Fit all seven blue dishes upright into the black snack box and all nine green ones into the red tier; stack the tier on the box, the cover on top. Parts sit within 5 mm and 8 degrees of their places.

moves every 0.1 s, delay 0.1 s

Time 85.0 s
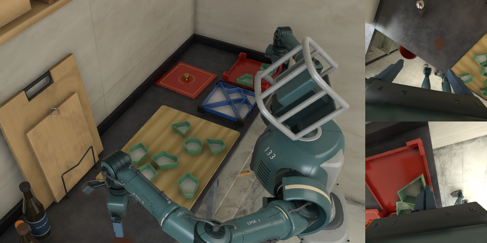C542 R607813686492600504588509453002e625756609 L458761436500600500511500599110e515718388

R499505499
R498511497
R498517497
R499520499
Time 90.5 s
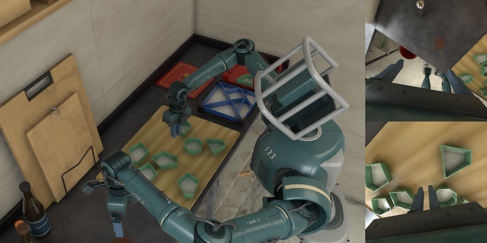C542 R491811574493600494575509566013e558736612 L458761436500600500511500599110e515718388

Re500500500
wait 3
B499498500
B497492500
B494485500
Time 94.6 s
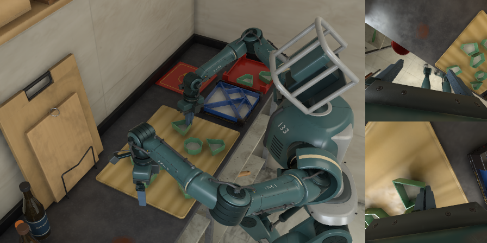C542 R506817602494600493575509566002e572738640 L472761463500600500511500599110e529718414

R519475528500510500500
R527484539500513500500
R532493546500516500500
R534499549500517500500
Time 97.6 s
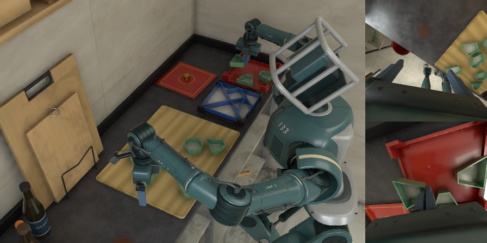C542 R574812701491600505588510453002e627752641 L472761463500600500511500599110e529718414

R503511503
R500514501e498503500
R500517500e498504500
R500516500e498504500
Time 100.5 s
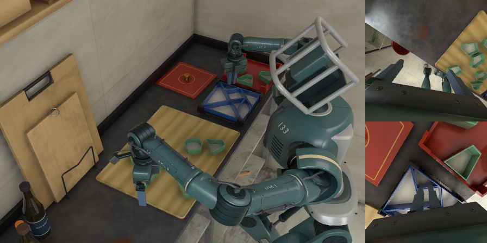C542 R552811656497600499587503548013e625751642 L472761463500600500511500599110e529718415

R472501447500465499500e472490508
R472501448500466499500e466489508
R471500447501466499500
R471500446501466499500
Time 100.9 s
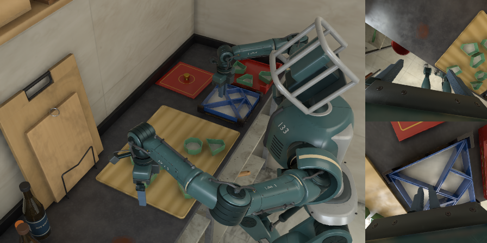C542 R540811633500600499551501586013e611746645 L472761463500600500511500599110e529718415

R472500447501466499500
R472500447501465500500
R472500447501466500500e445484493
R471500447501466501500e442484487
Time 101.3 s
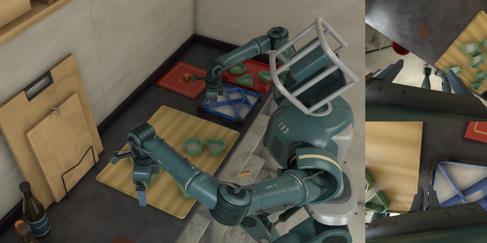C542 R528811610501600502502498600013e588739644 L472761463500600500511500599110e529717414

R471500447501466501500e444486483
R472500447501466501500e444490477
R471500447501466501500e446492473
R471500447501466501500e449495469
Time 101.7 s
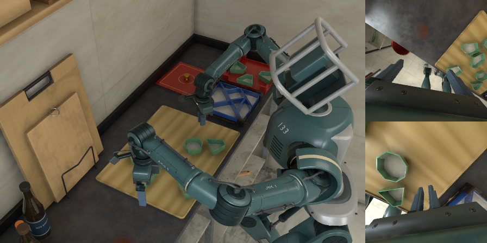C542 R516811587499600505452495588013e563734634 L472761463500600500511500599110e529717414

R471500447501466502500e453497465
R471500446500465502500e457498463
R472500447500466502500e462500462
R472500449500467502500e467501462
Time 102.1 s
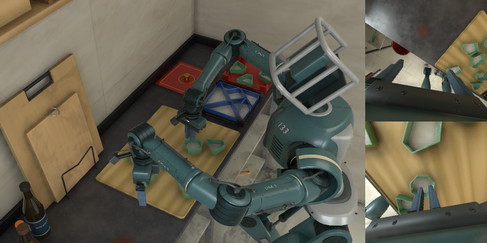C542 R503811564495600504415493552013e544733618 L472761463500600500511500599110e529717414

R477504456500472502500
R482506465500478502500
R489509480500487501500
R495509492499495501500
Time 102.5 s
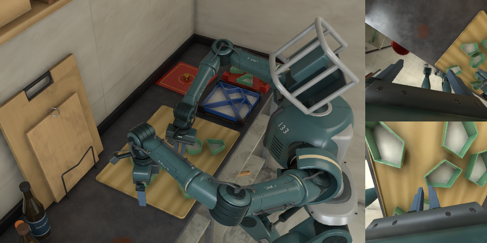C542 R495813548492600502402491519013e536735607 L472761463500600500511500599110e529718414

R499507499
R500504501500500500500
hold
R500500500
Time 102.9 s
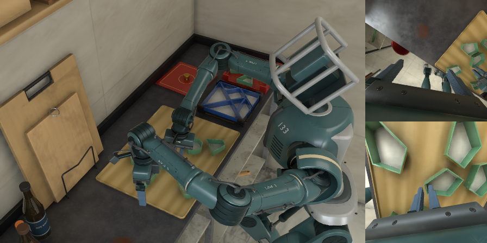C542 R493816546491600501401491514013e535737606 L472761463500600500511500599110e529718415

hold
hold
R500503503
R501507506
R501513505
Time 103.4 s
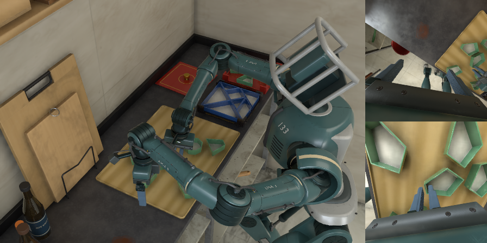C542 R493817547491600502401491514013e535737606 L472761463500600500511500599110e529718414

R500518502
R500516500
R500510500
hold
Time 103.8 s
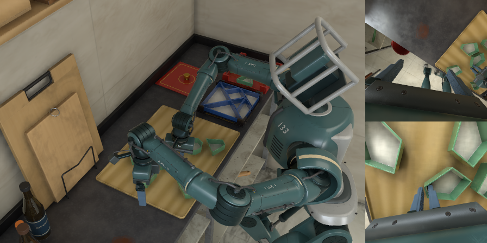C542 R494823548491600501401491514013e535741606 L472761463500600500511500599110e529718414

hold
hold
R500500500500500500487
hold
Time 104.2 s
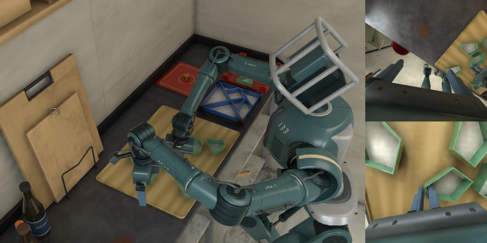C542 R494823548491600501401491514011e535741606 L472761463500600500511500599110e529718414

hold
hold
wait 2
R500495500
R500487501
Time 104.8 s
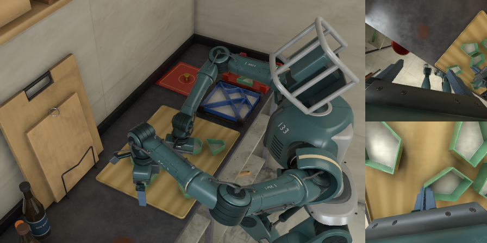C542 R494823548491600502401491514002e535741606 L472761463500600500511500599110e529718414

R501476503500501500500
R504469507500502500500
R511469519500504500500
R518475533500507500500
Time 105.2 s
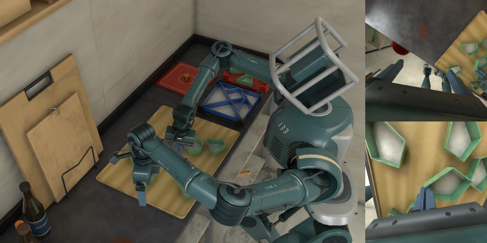C542 R495813550491600502402491516002e537736609 L472761463500600500511500599110e529718414

R524485546500509500500e533488538
R528495552501510500500
R530499554501511500500
R531500556500512500500
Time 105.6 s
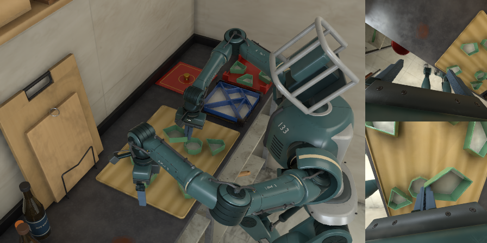C542 R506807570491600503405491530002e550732624 L472761463500600500511500599110e529718414

R530500555500511500500
R530500555501511499500
R530500555501511499500
R530500555501511500500
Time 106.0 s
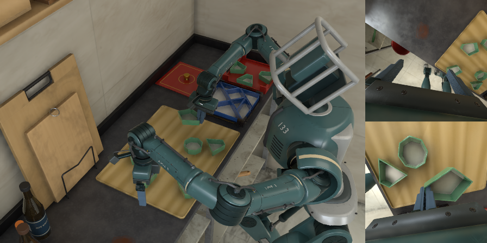C542 R521807597492600504412491547002e580737642 L472761463500600500511500599110e529718414

R530500555501511500500
R531499555500512500500
R530499555501512500500
R530500556501511500500
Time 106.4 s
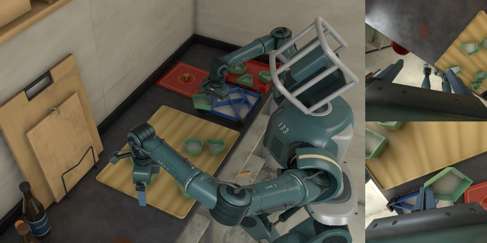C542 R534807620493600506422491562002e606744646 L472761463500600500511500599110e529718414

R530500555501511500500e547520492
R531499555501511500500
R530499554500511500500
R531500554500511499500
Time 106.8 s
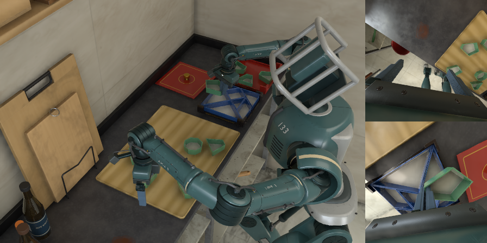C542 R547807644493600506433491574002e625752642 L472761463500600500511500599110e529718414

R530499554501511499500e522509491
R530499555501511500500e517509492
R530499555501512500500e512507494
R531499555501512500500e508503496
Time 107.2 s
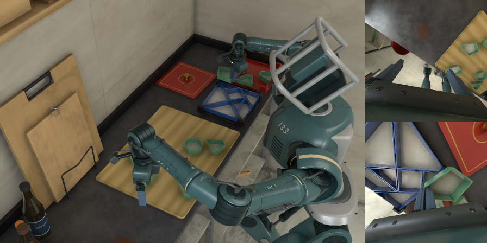C542 R560807668495600507447491584002e633755639 L472761463500600500511500599110e529718414

R530499554501511500500e504500498
R530499554501511500500e498499501
R529499555501511500500e492498504
R528499553501510500500e488495506
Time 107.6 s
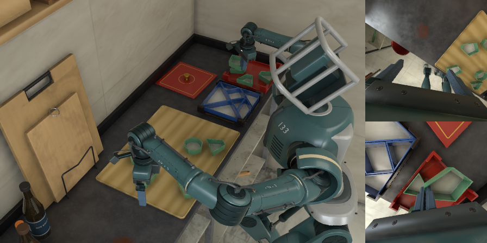C542 R573807691496600508461491592002e633755639 L472761463500600500511500599110e529717414

R524502545501509500500e487495506
R518505535502507500500
R510508521502504500500
R503509510501502500500
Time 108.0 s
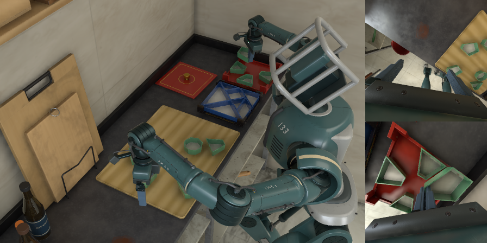C542 R582810706497600509471491595002e628753641 L472761463500600500511500599110e529718415

R500506503
R499502501
hold
hold
R499500500
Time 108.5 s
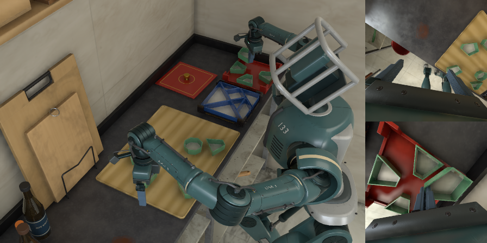C542 R582811707497600509472490596002e627753641 L472761463500600500511500599110e529718415

hold
hold
hold
R500505500
R500512501499499500500
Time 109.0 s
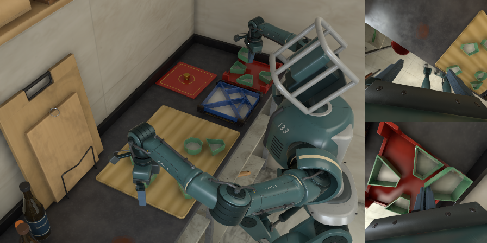C542 R582812707497600509472490596002e627753641 L472761463500600500511500599110e529718415

R500518501
R500521501
R500519500
R500514500e499504499
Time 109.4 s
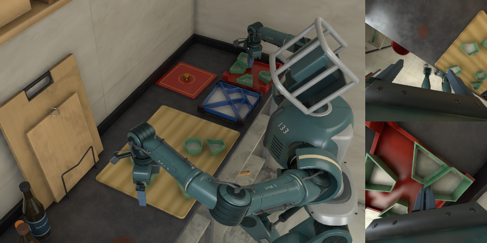C542 R582821707497600508471491595002e625752642 L472761463500600500511500599110e529718415

R501507500
hold
R500500500
hold
R500500500500500500511
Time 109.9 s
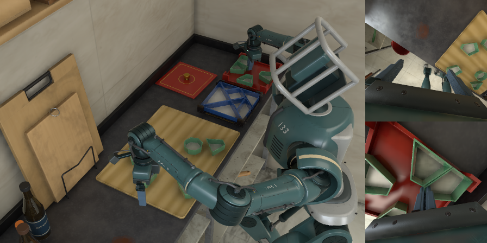C542 R582823707497600508471491595002e625754642 L472761463500600500511500599110e529718414

hold
hold
hold
R500499500
R500495500
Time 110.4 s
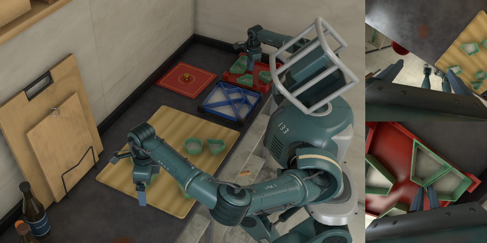C542 R582823707497600508471491595013e625754642 L472761463500600500511500599110e529718414

R499489499
R498479496500498500500
R497473492500495500500
R492477478500487500500
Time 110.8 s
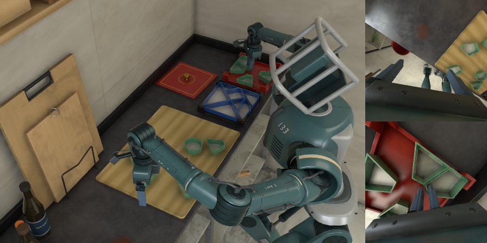C542 R582818707497600508470491595013e626753641 L472761463500600500511500599110e529718414

R486487464500478500500e521507491
R482495453500471500500e522510489
R479499446500468500500e519507490
R477500442499466500500e516504491
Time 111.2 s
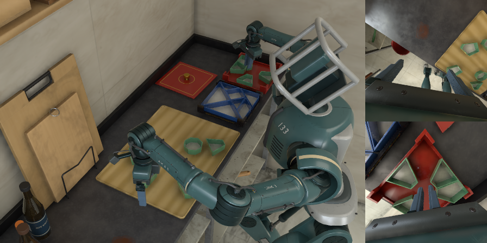C542 R577811693495600508444491582013e635755638 L472761463500600500511500599110e529718415

R478500442499465500500e511501494
R478501442499465500500e507501496
R477501442499465500500e502500499
R477501442499465500500e497498502
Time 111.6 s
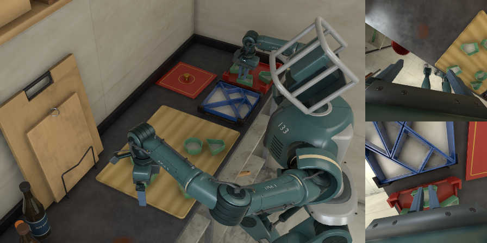C542 R567811668492600504411491544013e640756635 L472761463500600500511500599110e529718415

R478501441499465500500e493497504
R478501441499465500500e488495507
R478501442500465500500e482493510
R478501441500465500500e476493512
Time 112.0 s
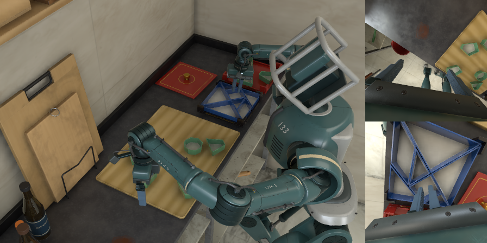C542 R558811643491600500401491493013e638755636 L472761463500600500511500599110e529717415

R478500441499465500500e469490514
R478500443499465500500e462488515
R479501443499465500500
R479500442499465500500
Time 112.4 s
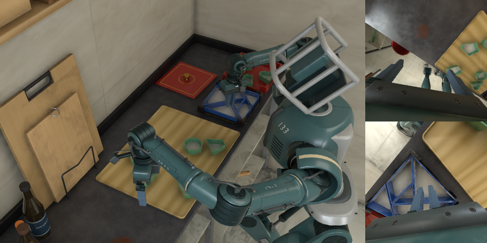C542 R549811618492600496418491444013e625751642 L472761463500600500511500599110e529717414

R480500442499466500500
R479500442499466500500
R479501444499467500500
R482503452499472500500e438483490
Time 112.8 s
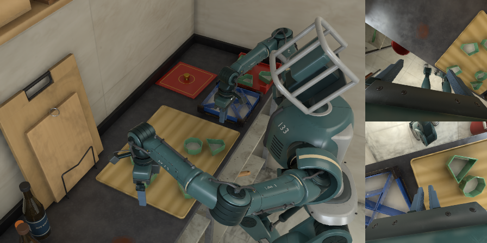C542 R539811590497600492462491408013e590740645 L472761463500600500511500599110e529718415

R486507463499478500500
R491509478500487501500
R496509490500494501500
R499506498
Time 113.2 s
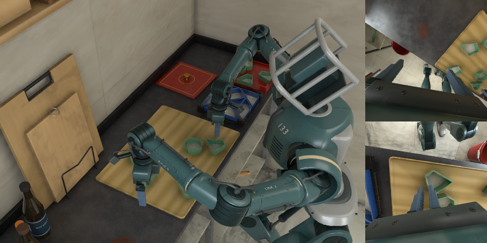C542 R534814577499600491489491401013e575737640 L472761463500600500511500599110e529718415

R500503500
hold
hold
hold
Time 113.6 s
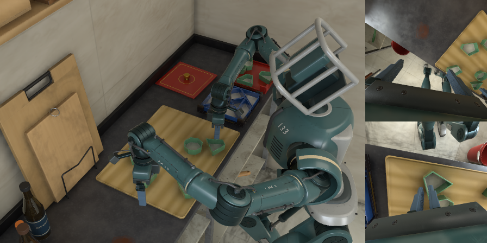C542 R534815576498600491490491401013e575737640 L472761463500600500511500599110e529718415

R499504499
R499508498499501499500
R499515499
R500520499
R500518500
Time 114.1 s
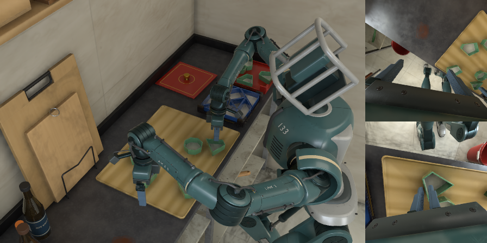C542 R534819576499599490489490401013e573739640 L472761463500600500511500599110e529718415

R500511500
hold
hold
R500500500
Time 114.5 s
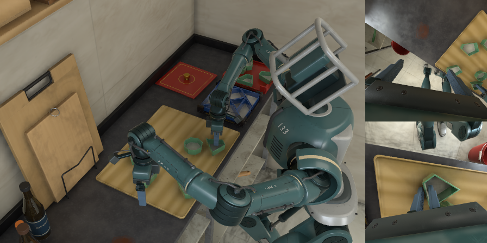C542 R534824576499599490489490401013e572741639 L472761463500600500511500599110e529718415

R500500500500500500487
hold
hold
hold
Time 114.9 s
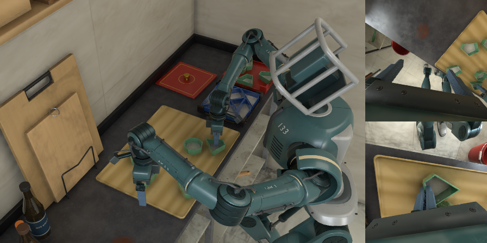C542 R534824576499599490489490401002e572741639 L472761463500600500511500599110e529718415

hold
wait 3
R500495500
R500488500
R501478502
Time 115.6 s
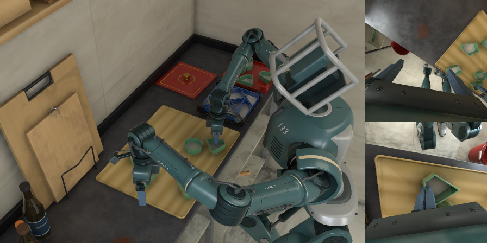C542 R534822576499599490489490401002e572740640 L472761463500600500511500599110e529718415

R503470506500503500500
R508469517500509500500e531492510
R513473530501515500500
R519483543501521500500
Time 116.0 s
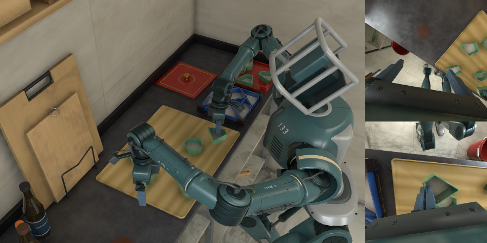C542 R537809583498600491477490403002e586738644 L472761463500600500511500599110e529718415

R524493550500526500500
R526498554500527500500
R526500555501528499500
R525501555501528499500
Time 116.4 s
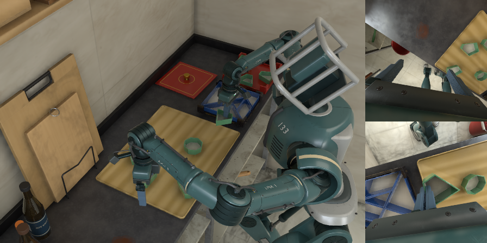C542 R548807605494599492441490420002e617748644 L472761463500600500511500599110e529718415

R526501556501528500500e554523481
R527500556501527500500e548521479
R526500555501527500500e538515480
R526500556501528500500e530510482
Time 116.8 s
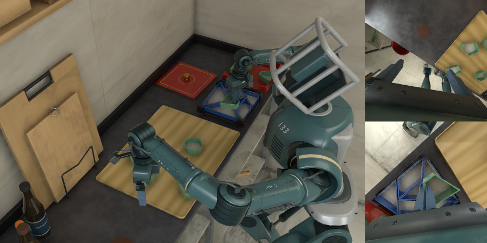C542 R557807626492599494417490445002e634755638 L472761463500600500511500599110e529717414

R526500556501528499500e524508485
R526499555500528499500e518506488
R526499555500528500500e512504491
R526500555501527500500e508502494
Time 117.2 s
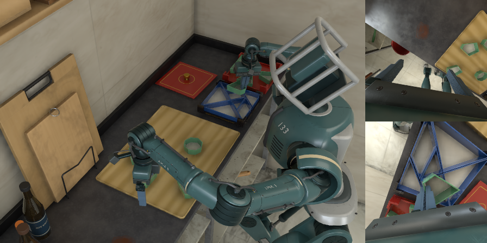C542 R570807652490600498401490490002e646759630 L472761463500600500511500599110e529718414

R526499556501527500500e504501497
R526499555501528500500e500500500
R526499555501528500500e496499503
R526499555501528500500e492498506
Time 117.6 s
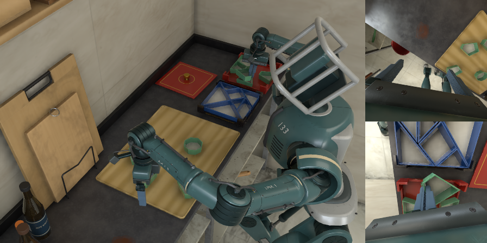C542 R580807673490600502404490526002e647760630 L472761463500600500511500599110e529718414

R525499555501527500500e488496509
R525499555501527499500e484494511
R524500553502526499500e480493514
R520503544502522500500e481493513
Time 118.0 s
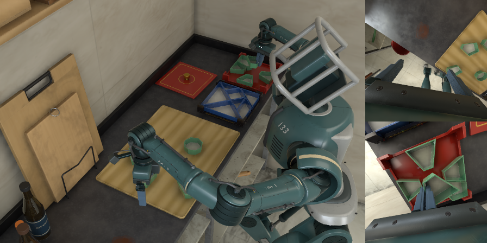C542 R592807696493600505422491562002e642758633 L472761463500600500511500599110e529717414

R515506534501517500500e482495510
R508508521501510500500
R502509510
R500506503
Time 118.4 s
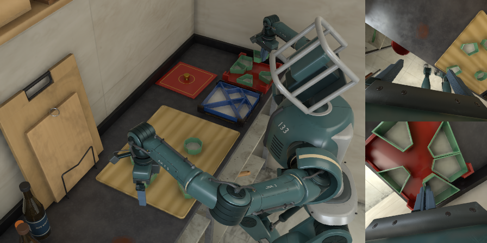C542 R597811708494600507437491577002e635756638 L472761463500600500511500599110e529717414

hold
R499500500
hold
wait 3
R501506501
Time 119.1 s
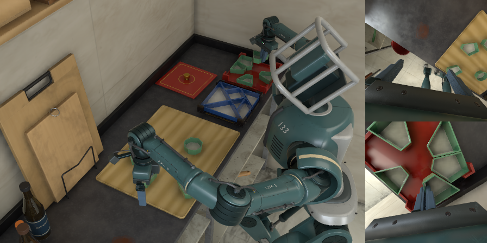C542 R597812709494600507437490577002e634756638 L472761463500600500511500599110e529717414

R502512501499501499500
R501518500
R500521500
R500519500
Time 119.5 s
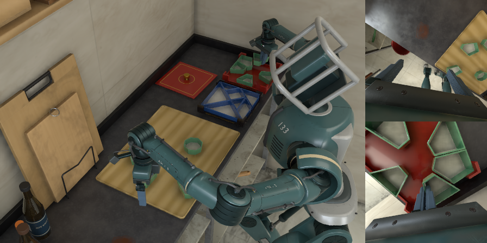C542 R598817709495600506437492577002e633757638 L472761463500600500511500599110e529717414

R500515500e498507499
R500508500
hold
hold
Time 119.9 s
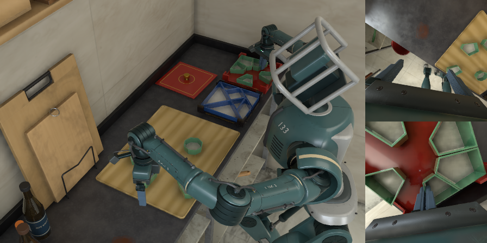C542 R598823709495600506437492577002e632759638 L472761463500600500511500599110e529717414

R500500500500500500511
hold
hold
hold
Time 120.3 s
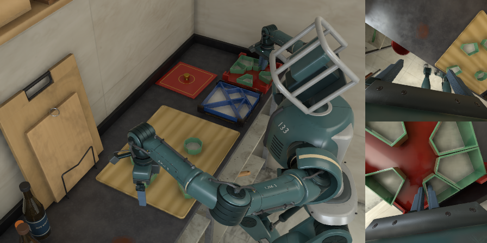C542 R598823709495600506437492577013e632759638 L472761463500600500511500599110e529717414

R500499500
R500494500
R500488499
R498479496500501500500
R495472491500503500500
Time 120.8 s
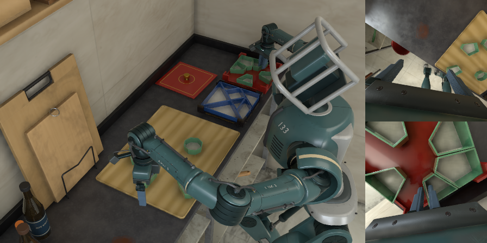C542 R597819709495600507437491577013e634757638 L472761463500600500511500599110e529717414

R487477478499508500500
R479486465499513499500e515504492
R472494455499516499500e514508491
R469499450498517500500e511507492
